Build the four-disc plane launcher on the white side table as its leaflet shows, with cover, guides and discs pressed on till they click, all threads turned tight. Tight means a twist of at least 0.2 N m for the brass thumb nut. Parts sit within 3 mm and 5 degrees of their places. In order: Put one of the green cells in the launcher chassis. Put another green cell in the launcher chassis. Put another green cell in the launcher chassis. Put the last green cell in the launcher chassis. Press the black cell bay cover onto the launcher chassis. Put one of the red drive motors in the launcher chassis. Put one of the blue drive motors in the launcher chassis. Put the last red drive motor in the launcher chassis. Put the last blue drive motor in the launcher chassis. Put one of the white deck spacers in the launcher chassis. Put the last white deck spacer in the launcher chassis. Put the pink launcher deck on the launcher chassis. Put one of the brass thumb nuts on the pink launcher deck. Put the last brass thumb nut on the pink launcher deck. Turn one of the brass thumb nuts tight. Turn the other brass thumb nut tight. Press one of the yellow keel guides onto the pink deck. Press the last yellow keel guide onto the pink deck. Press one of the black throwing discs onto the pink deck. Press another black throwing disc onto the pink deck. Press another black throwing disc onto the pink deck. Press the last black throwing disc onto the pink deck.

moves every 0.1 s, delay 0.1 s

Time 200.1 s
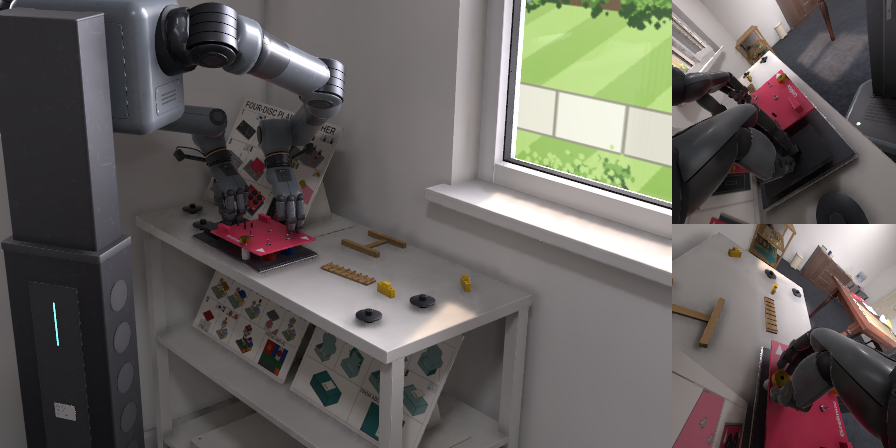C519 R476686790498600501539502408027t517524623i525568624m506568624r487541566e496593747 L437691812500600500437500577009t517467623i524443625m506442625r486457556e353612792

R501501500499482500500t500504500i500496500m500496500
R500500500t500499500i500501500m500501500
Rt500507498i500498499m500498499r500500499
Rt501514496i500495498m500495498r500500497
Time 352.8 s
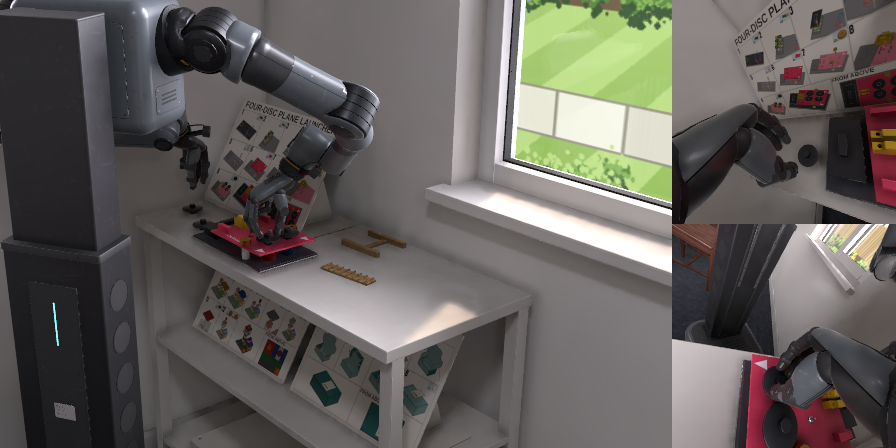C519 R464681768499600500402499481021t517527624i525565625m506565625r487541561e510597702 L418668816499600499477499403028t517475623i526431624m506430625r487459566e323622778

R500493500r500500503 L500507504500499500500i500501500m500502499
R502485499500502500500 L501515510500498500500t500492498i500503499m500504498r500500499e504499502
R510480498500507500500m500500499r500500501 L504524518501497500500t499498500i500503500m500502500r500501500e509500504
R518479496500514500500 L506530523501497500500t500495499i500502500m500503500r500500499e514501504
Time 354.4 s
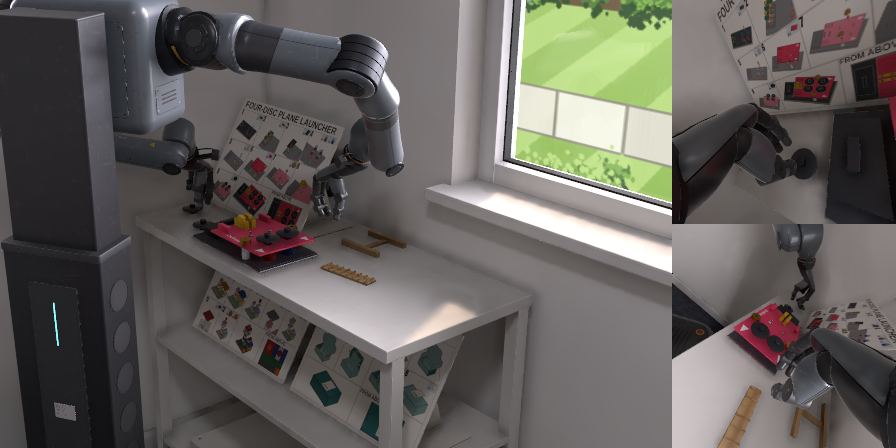C519 R500667760498600501429498571021t517528624i525566625m506565624r487540566e513570674 L420685825499600500482500402021t517472623i525434625m506435625r487460567e328623779

hold
hold
R500500499 L501500499
hold
L501505500
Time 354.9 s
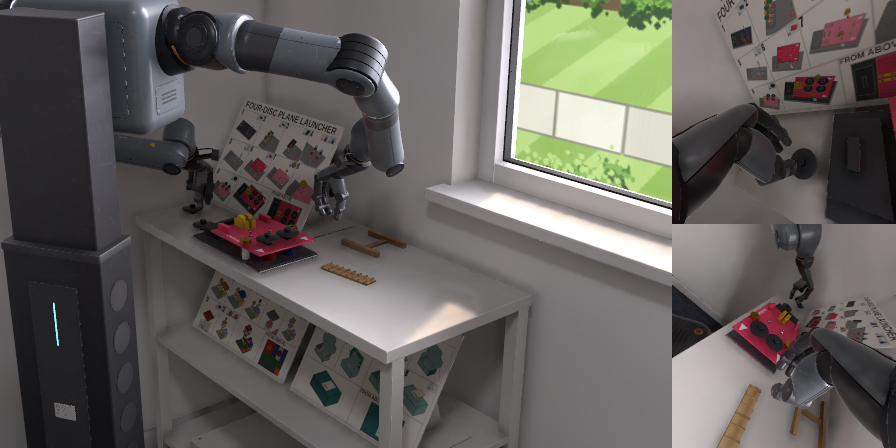C519 R500667760499600501430498571021t517528624i525566625m506565624r487540566e513570673 L420685825499600500482500402021t517472623i525434625m506435625r487460567e328623779

L500515500
R500500500500501500500 L500522500500501499500
L500521500
L500517500
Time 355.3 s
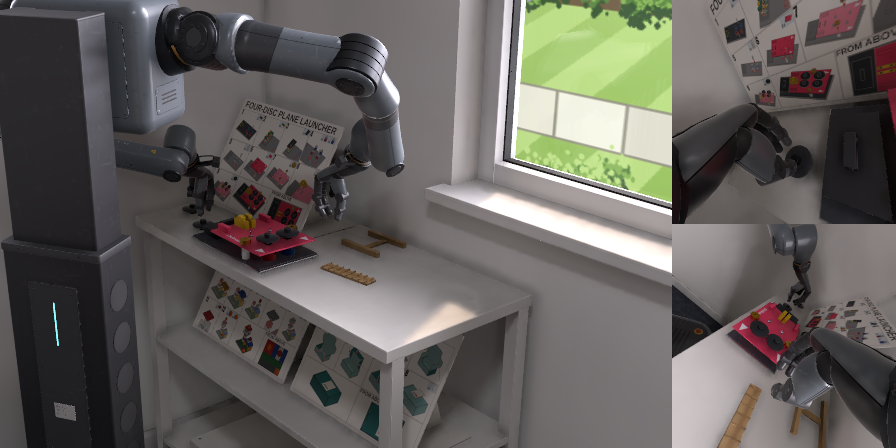C519 R501667760499600501430498571021t517528624i525566625m506565624r487540566e513570673 L420690825500600500481500402021t517472623i525434625m506435625r487460567e330624778

L500512499
L500507499
L500503500
hold
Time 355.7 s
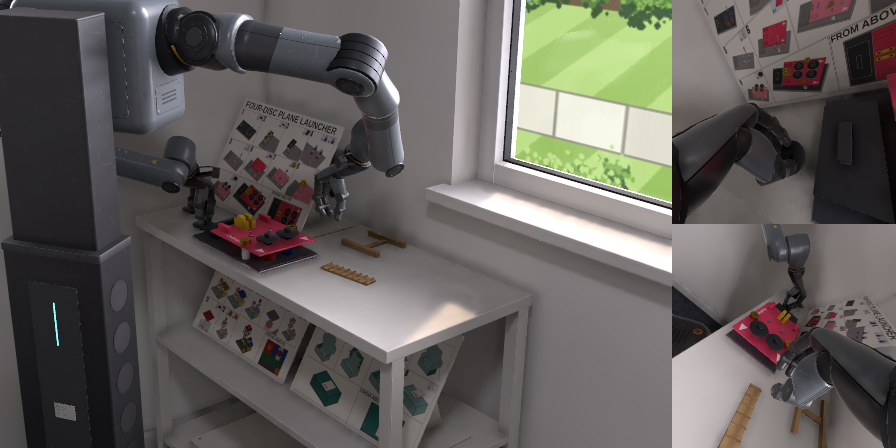C519 R501667760499600501430498572021t517528624i525566625m506565624r487540566e513570673 L420696825500600500481500402021t517472623i525434624m506435625r487460567e331625776

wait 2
Lt500498500i500502500m500503500
L500500500t500496500i500504500m500505500
Li500504500m500505500
Lt500496500i500505500m500505500
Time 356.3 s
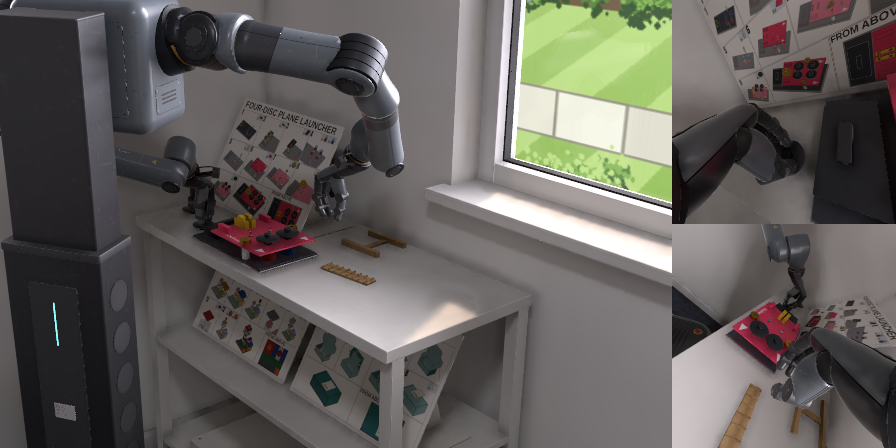C519 R501667760499600502430498572021t517528624i525566625m506565624r487540566e513570673 L420696825500600500481500402016t516470623i525437625m506438625r487460567e331625776

Lt500496500i500505500m500505500
R499500501 L499500500i500505500m500505500
Lt500501500i500505500m500500499
L499501500i500505500
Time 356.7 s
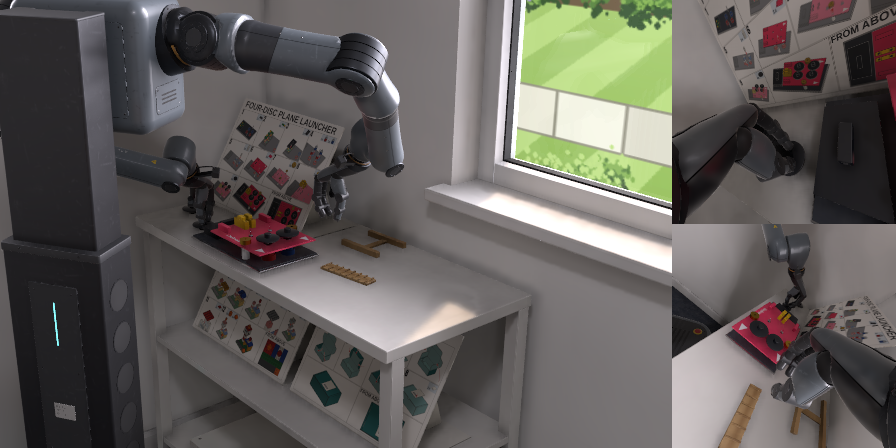C519 R500667760499600501430498572021t517528624i525566625m506565624r487540566e513570673 L420695825500600500481500402010t516468624i525442625m506442625r487460567e331625776

Lt501496499i500501499m500503499
Lt501492498i500501499m500505499r500500497
Lt501491498i500501499m500505499
Lt501493498r500500497
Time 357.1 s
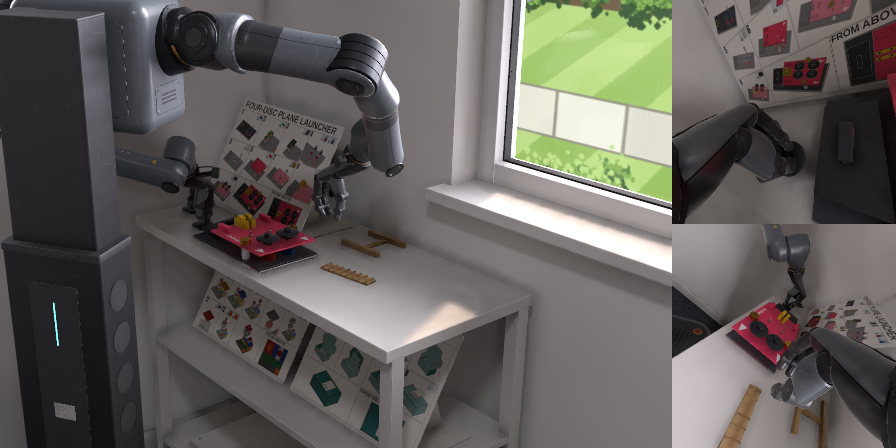C519 R500667760499600501430498572021t517528624i525566625m506565624r487540566e513570673 L420696825500600500481500402009t517468623i524443625m506443625r487460566e331625776

Lr500500497
Li500503499r500500497
Lt500493499r500500497
R501500500 L501500500r500500497
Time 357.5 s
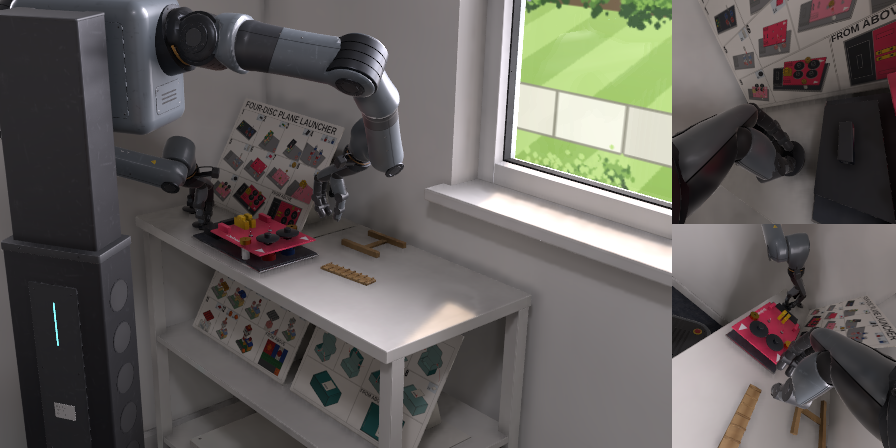C519 R500667760499600501430498572021t517528624i525566625m506565624r487540566e513570673 L420696825500600500481500402008t517467623i524443625m506443625r487460562e330625776

L501495500e500498504
R500500500 L501489500e497497505
L500478500r500499499e495496505
L500466500e493495506
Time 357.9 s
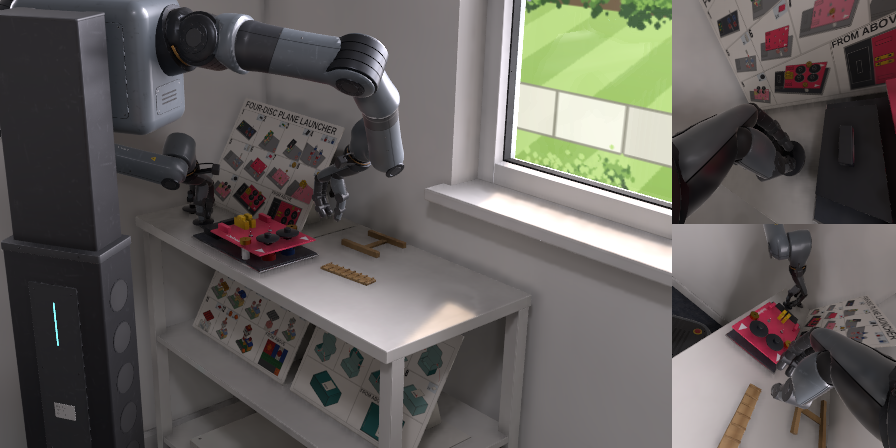C519 R501668760499600501430498572021t517528624i525566625m506565624r487540566e513570673 L420694824500600500481500402008t517467624i524443625m506443625r487460560e330625777

L503454498500502500500e493493508
L508450493500505500500m500505498r500499499e496492510
L523463482500513500500e506494510
L538483469500521501500e516497509
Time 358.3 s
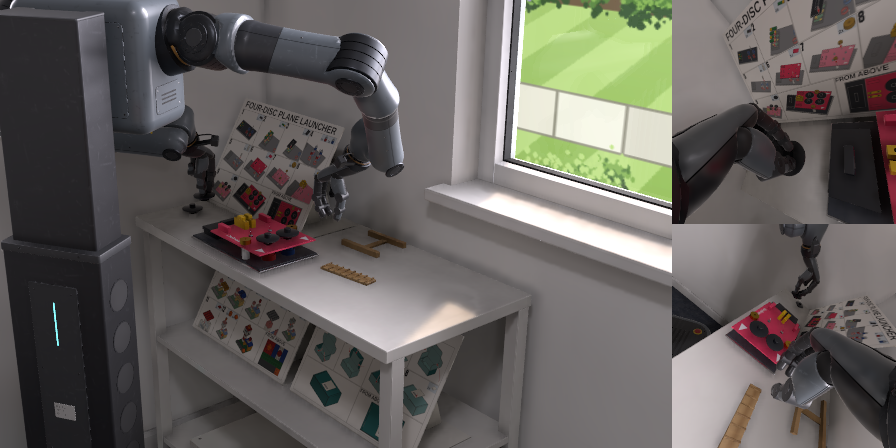C519 R500667760499600501430498572021t517528624i525566625m506565624r487540566e513570673 L423674822501600501476501403008t517467624i524443625m506443625r487458558e327622781

L547494463500525500500e523498508
L548498463500526500500e525498507
L548500462499526500500e528497507
L546500462499526500500e530496507
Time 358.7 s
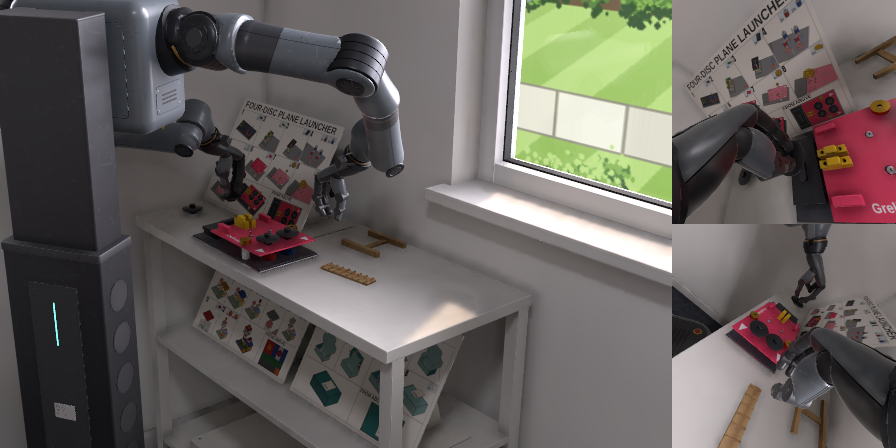C519 R501668760499600501430498572021t517528624i525566625m506565624r487540566e513570673 L442671807500600500442500418008t517467624i524443624m506443625r487458558e336621784

R499499500 L543500465499524499500e529495506
L539500469500522499500
L531500476500518499500
L522501483499512499500
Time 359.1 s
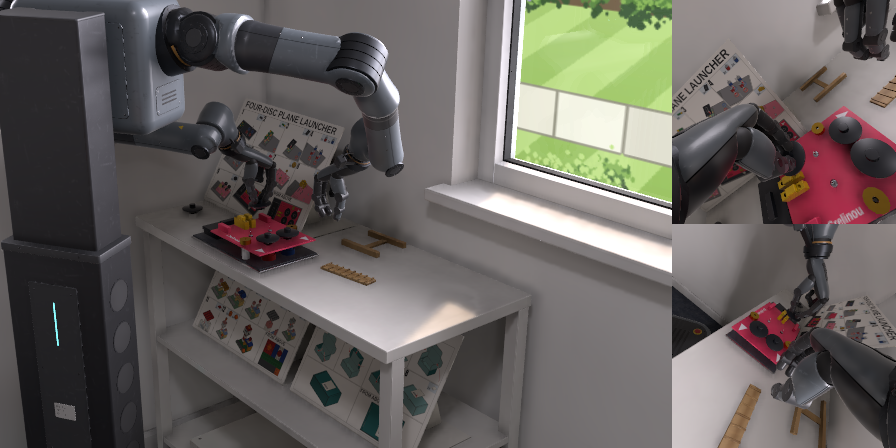C519 R500667760499600501430498572021t517528624i525566625m506565624r487540566e513570673 L460671793500600500418500442008t517467624i524443625m506443625r487458558e348619787

L511501491499506499500
hold
hold
L499500501500500500500
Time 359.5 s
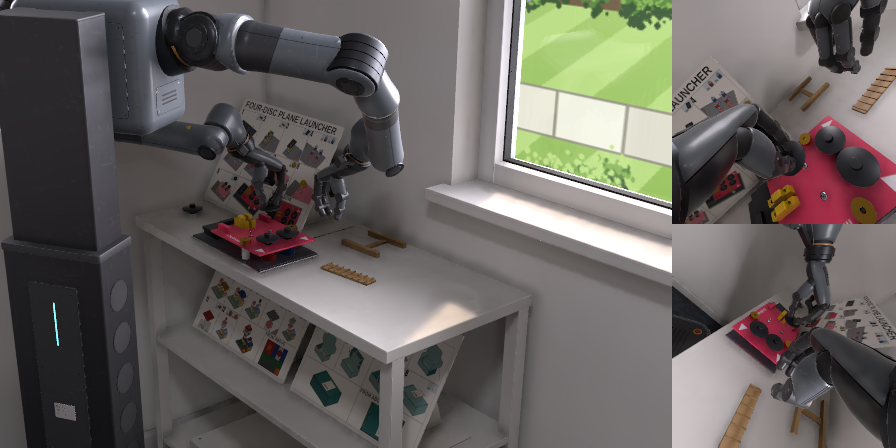C519 R500667760499600501430498572021t517528624i525566625m506565624r487540566e513570673 L464672789500600499414500449008t517467624i524443624m506443625r487458558e353618787

L500502500
R501500500 L501511500501500501500
L501520500502500501500
R500500500 L500520500
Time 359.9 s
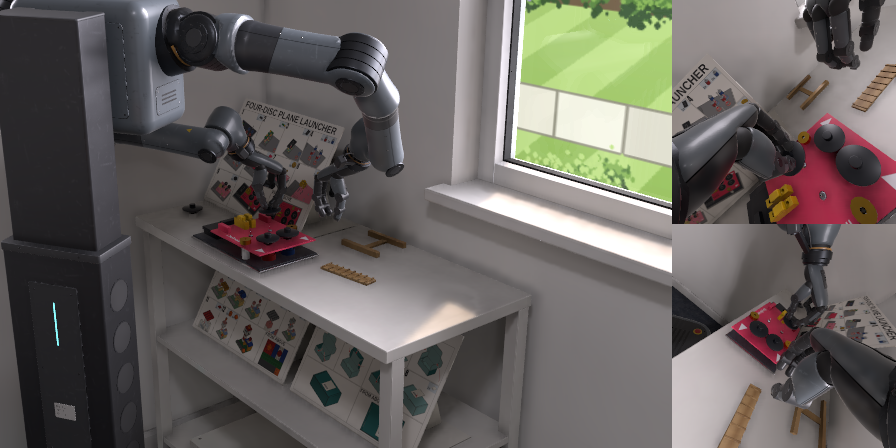C519 R501667760499600501430498572021t517528624i525566625m506565624r487540566e513570673 L464675790499600500414500449008t517467624i524443624m506443625r487458558e353618786

L500513500501500500500
L499507500
hold
hold
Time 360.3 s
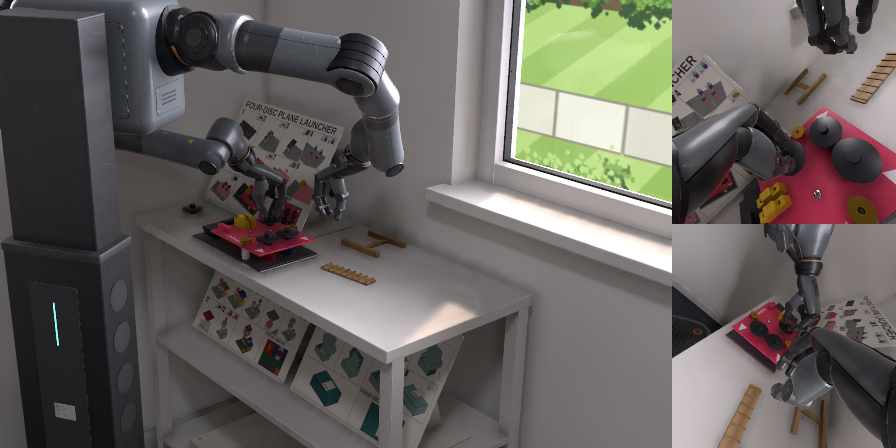C519 R501667760499600501430498572021t517528624i525566625m506565624r487540566e513570673 L464680789499600501414500449008t517467624i524443624m506443625r487458558e354620784

hold
L500501501499500501500
L500503501499500502500
L500505501499500502500t500493498i500501500
L500506500
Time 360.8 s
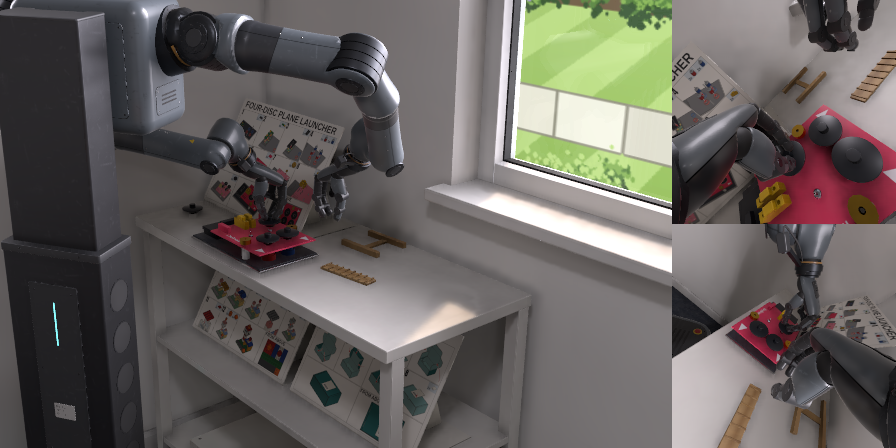C519 R500667760499600501430498572021t517528624i525566625m506565624r487540566e513570673 L464681790497600501414498449008t517467624i524443624m506443625r487458558e355619784

L500505500
L499505500
hold
hold
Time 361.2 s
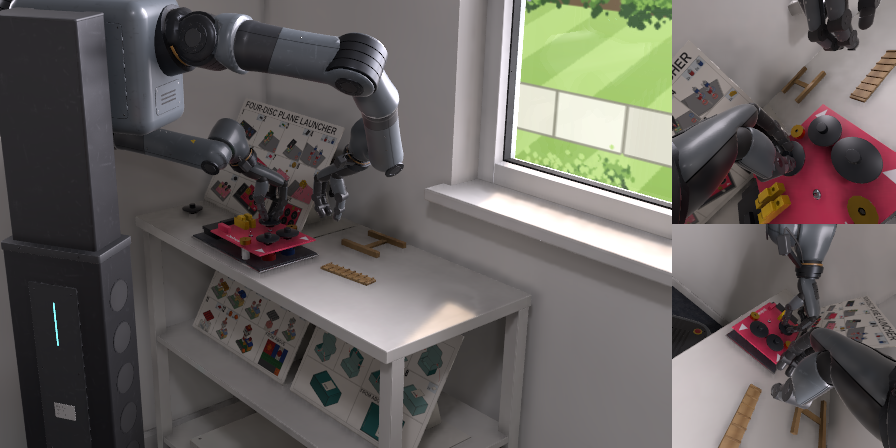C519 R500667760499600502430498572021t517528624i525566625m506565624r487540566e513570673 L465681790497600500414498449008t517467624i524443625m506443624r487458558e356619784

L498501500
L498498500
L499500500
L499503500
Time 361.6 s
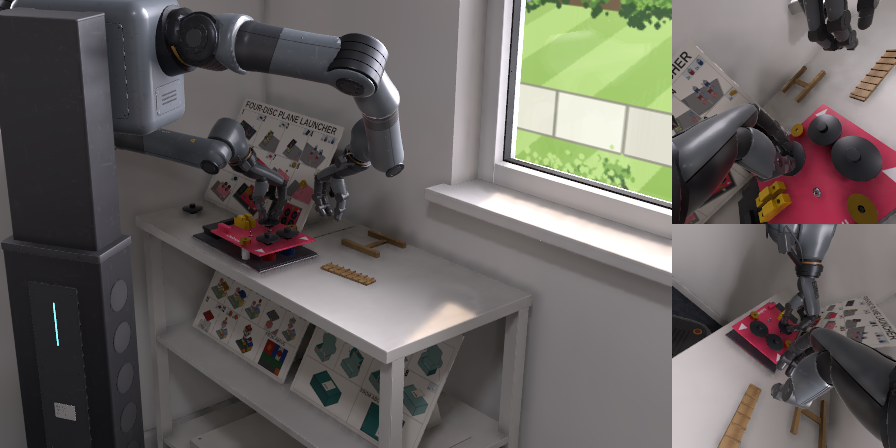C519 R501667760499600502430498572021t517528624i525566625m506565624r487540566e513570673 L464681790497600500414497449008t517467624i524443625m506443625r487458558e355619784

L499504500
R499500500 Le500498502
hold
hold
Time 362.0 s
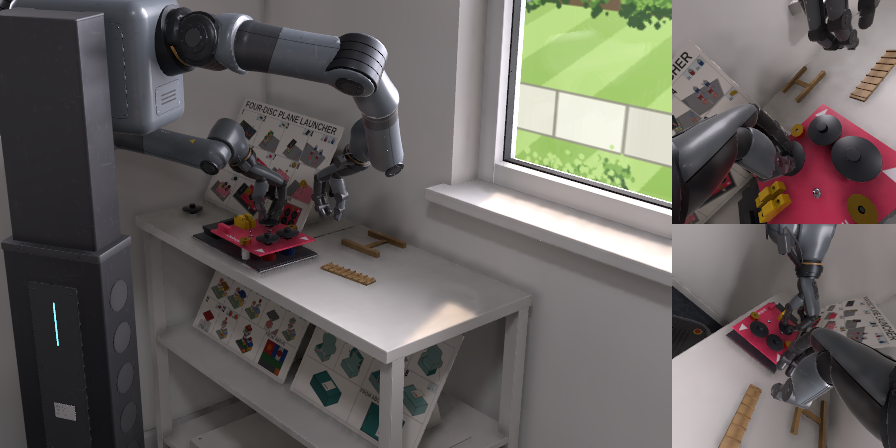C519 R500667760499600502430498572021t517528624i525566625m506565624r487540566e513570673 L464681790497600500414498449008t516467624i524443625m506443625r487458558e355619784

L498500500
L499498500
L500501500
L500504500
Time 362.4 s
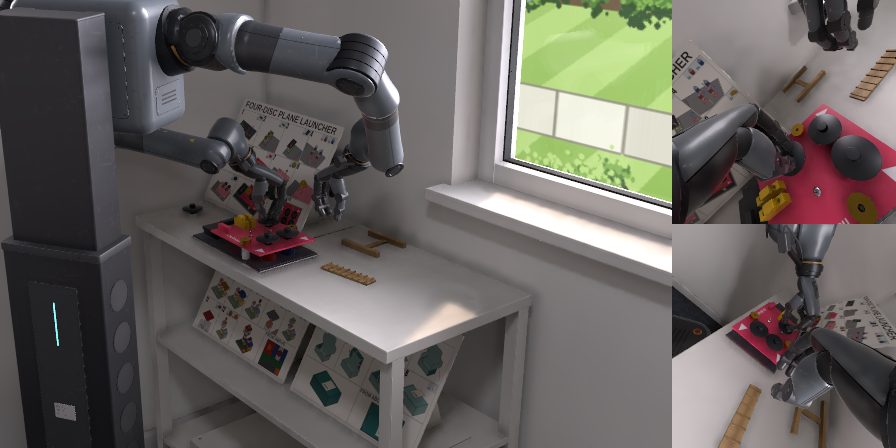C519 R500667760499600501430498572021t517528624i525566625m506565624r487540566e513570673 L464681790497600500414497449008t516467624i524443625m506443625r487458558e355619785

hold
R501500500 L500503499
hold
hold
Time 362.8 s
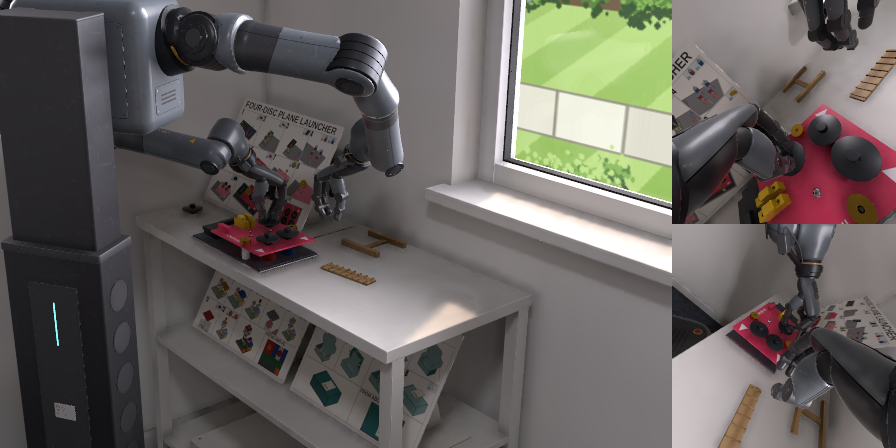C519 R500667760499600502430498572021t517528624i525566625m506565624r487540566e513570673 L464681790497600500414498449008t516467624i524443625m506443624r487458558e355619784

L500500499
L500498499
L500501500
L500504500
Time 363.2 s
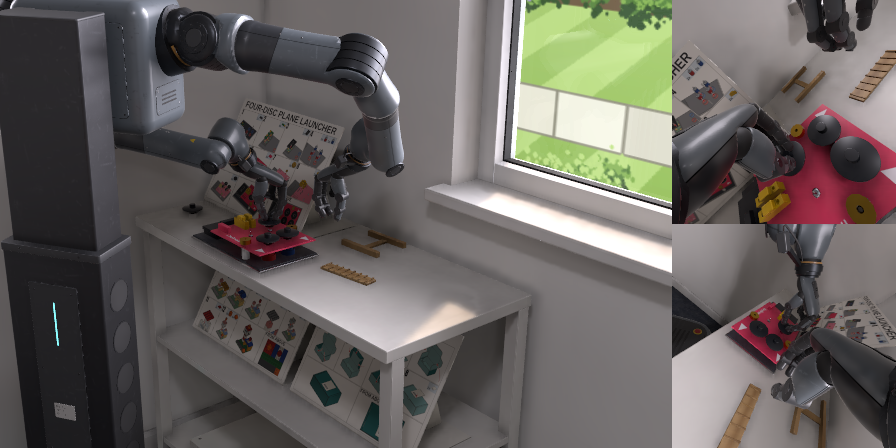C519 R501667760499600501430498572021t517528624i525566625m506565624r487540566e513570673 L464681789497600500414497449008t516467624i524443625m506443625r487458558e355619784

hold
hold
hold
L500504500t500490497i500504499m500507497
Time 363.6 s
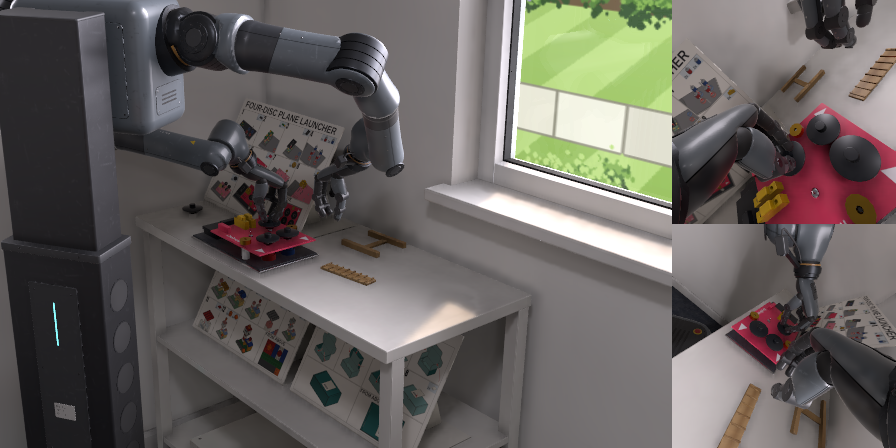C519 R501667760499600501430498572021t517528624i525566625m506565624r487540566e513570673 L464682789497600500414497449008t516467624i524443625m506443625r487458558e355619784

L500508500t501487496i500505498m500508496r500499499
R499500500 L499510500
L498511500t501486496i500505498m500509496
L499513500r500500499
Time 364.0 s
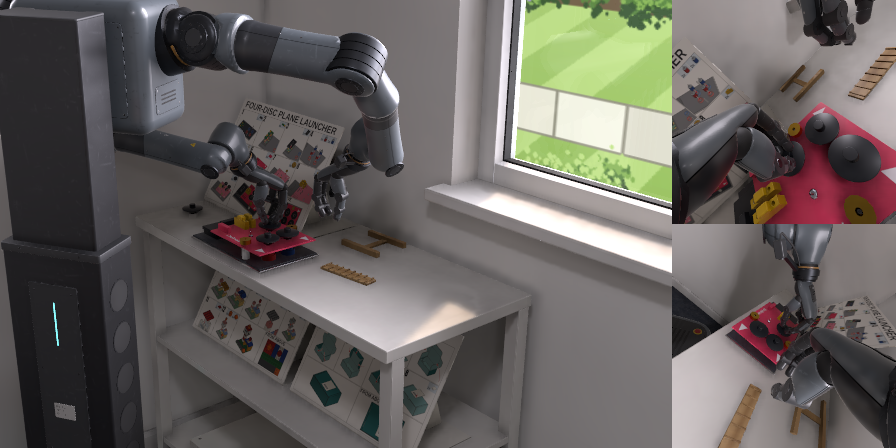C519 R500667760499600502430498572021t517528624i525566625m506565624r487540566e513570673 L465683789497600500414498450007t516467624i524444624m506444624r486457557e356620783

R502501501 L499516501t502485496i500506498m500507498
R502501501
hold
L499510500
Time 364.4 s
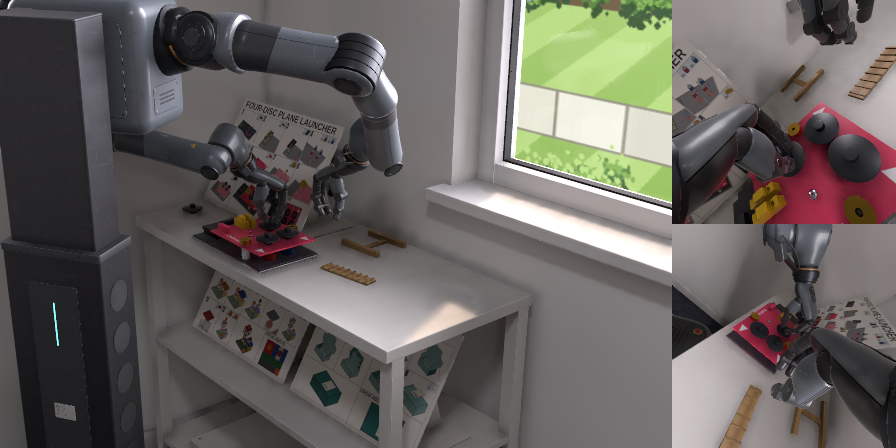C519 R500667759499600502430498572021t517528624i525566625m506565624r487540566e513570673 L465683789498600501414498450007t516468624i524445624m506444624r486457556e356620783

L498505500
L499501500
L499498500
hold
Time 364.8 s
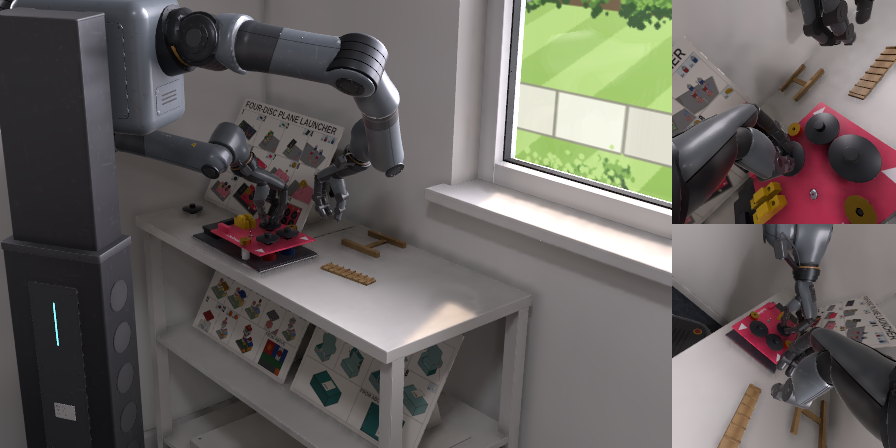C519 R501667760499600501430498572021t517528624i525566625m506565624r487540566e513570673 L465683789497600500414497449007t516467624i524445624m506444625r486457556e356620783

hold
R499500500 L499499500t502487496m500508496
hold
hold
L499498500
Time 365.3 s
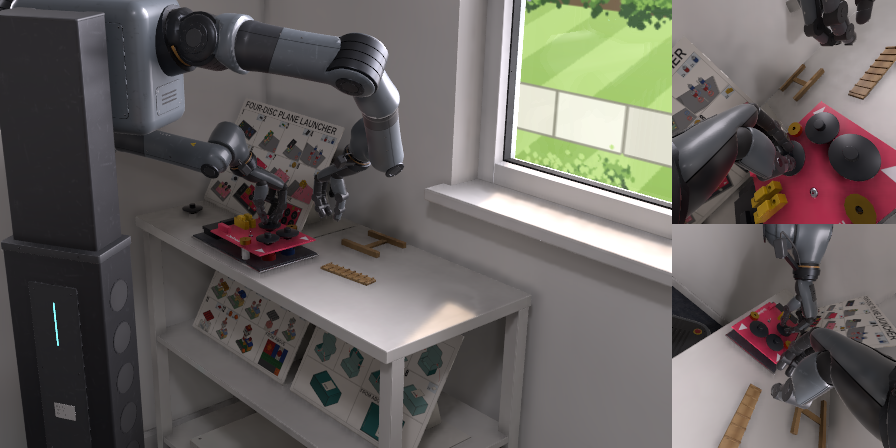C519 R500667760499600501430498572021t517528624i525566625m506565624r487540566e513570673 L464683789497600500414497449007t516467624i524444624m506443625r486457556e355620783

L499497500
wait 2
Lt500493498i500503499m500504498
Lt500499500i500500501m500501500
Lt500501500i500499500m500499500
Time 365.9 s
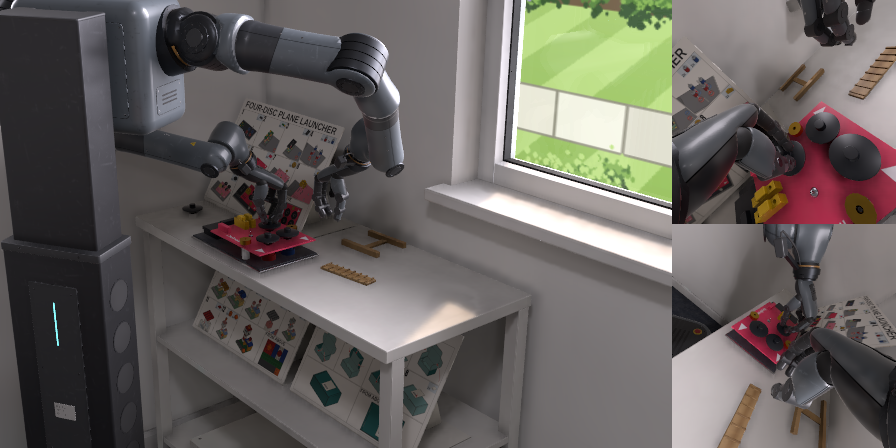C519 R500667760499600501430498572021t517528624i525566625m506565624r487540566e513570673 L464683790497600500414497449007t517467624i524444625m506443625r486457556e355620783

L500498500t500502500i500499500m500499500
Lt500502500i500498499m500498499
Lt500503500i500497500m500497500
Lt500505500i501493500m500493500r500501504
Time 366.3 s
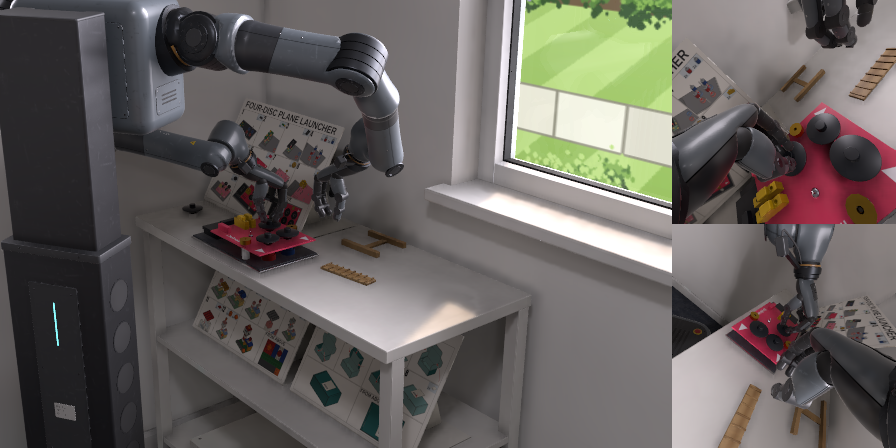C519 R500667760499600501430498572021t517528624i525566625m506565624r487540566e513570673 L464682790497600500414497449011t516468624i524442625m506441625r486457556e355620784

L500500499t500503500m500494500r500501505
Lr500501505
Li500498500r500501505
L500501500r500501505
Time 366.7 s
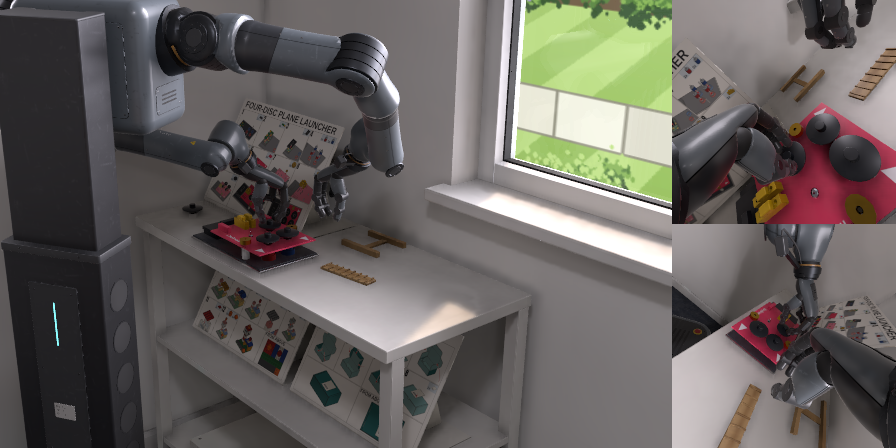C519 R500667760499600501430498572021t517528624i525566625m506565624r487540566e513570673 L464682789497600500414497449021t516472624i525435625m506435625r487458561e355620784

Lr500501504
L499495501
L498486502500499500500r500500501e498495507
L492482510500493500500r500500501
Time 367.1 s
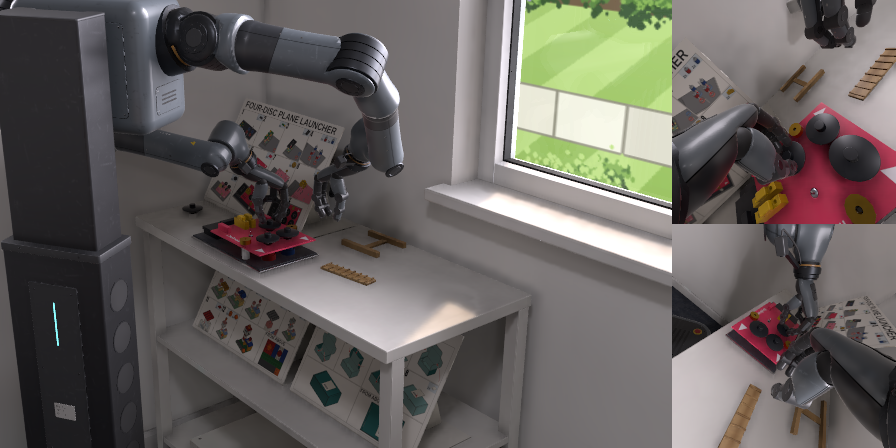C519 R500667760499600501430498572021t517528624i525566625m506565624r487540566e513570673 L464682789497600500414497449022t516472624i525435625m506434625r487460566e355620784

L482483522501485500500
R500500500 L471488534501478500500
L463494543501472500500
L460499547500468500500e479504497
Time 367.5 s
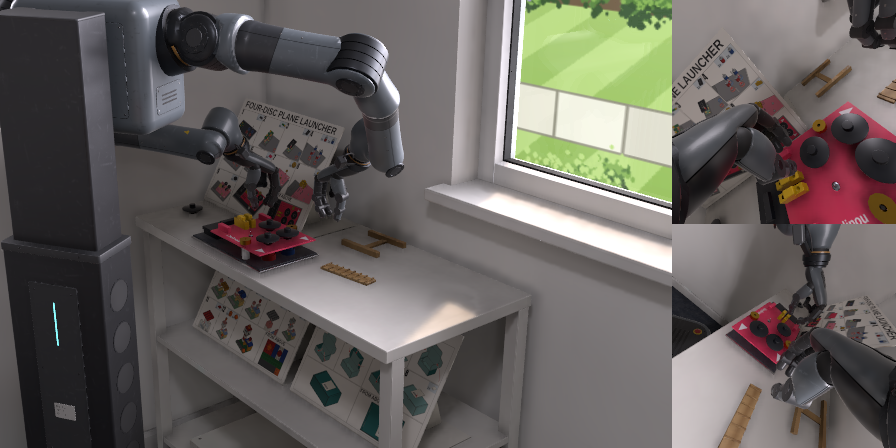C519 R501668760499600501430498572021t517528624i525566625m506565624r487540566e513570673 L457675798497600500425498433022t516472624i525435625m506434625r487460567e350620785

L459500548501467499500e483503497
L460500547501468499500e487503496
R500500500 L459501548501468500500e491503496
L461500547501468500500e496502498
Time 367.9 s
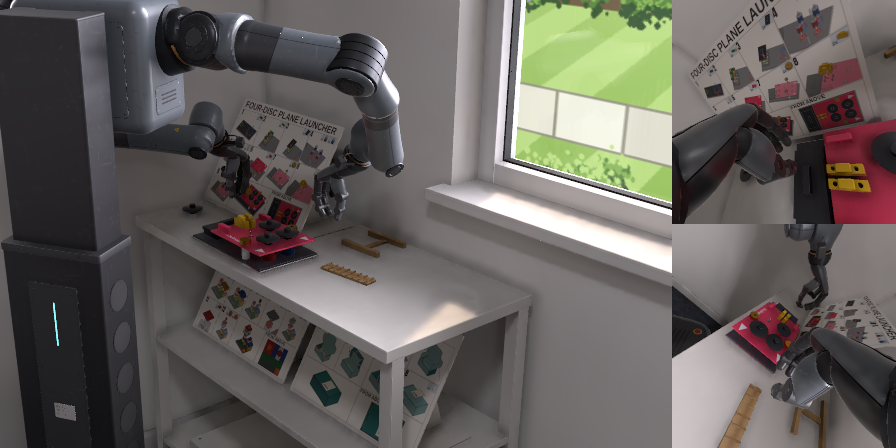C519 R500667760499600501430498572021t517528624i525566625m506565624r487540566e513570673 L440674818499600500464499407022t516472624i525435625m506434625r487460567e342621784

L461500547501468500500e500501500
L461501548500468500500e503499502
L460501548500467500500e506497504
L463506544501470500500
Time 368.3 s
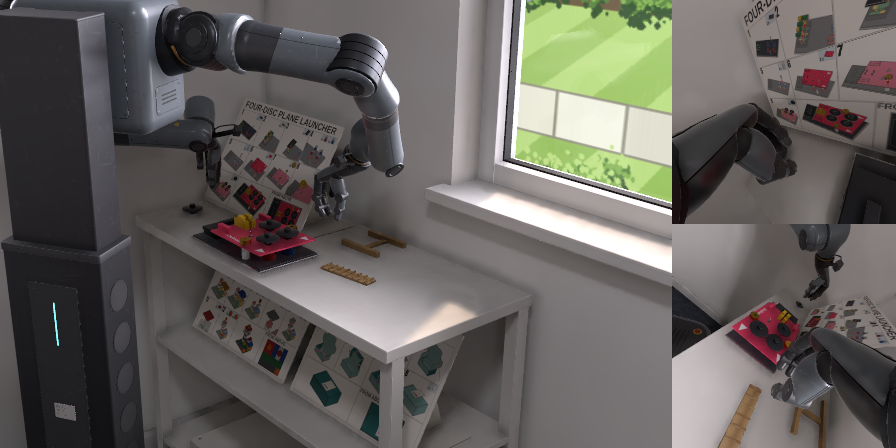C519 R500667760499600502430498572021t517528624i525566625m506565624r487540566e513570673 L423674839499600500511500401022t516472624i525435625m506434625r487460567e341622783

L468515539501474500500
L477522528501481500500
L489524513500491500500
L497519503
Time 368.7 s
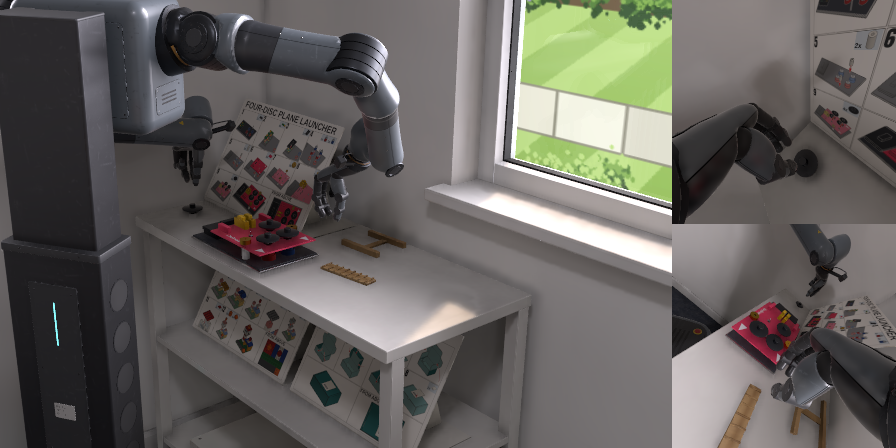C519 R500667760499600501430498572021t517528624i525566625m506565624r487540566e513570673 L410678854500600500545500411022t516472624i525435625m506434625r487460567e345621785

L501509500501500500500
hold
hold
hold
